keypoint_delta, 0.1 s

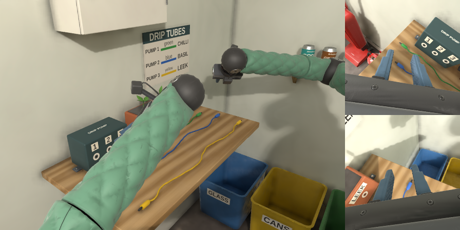R 213 352 1088, 0 60 80, 100 2 -1, 34. L -130 348 601, -77 63 14, 17 -1 99, 34. Base. Camera 541, 0 43 90, 100 0 0

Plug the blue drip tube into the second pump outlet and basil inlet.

R489513503512508496512508489 L495503516498510477511509476 B500500500
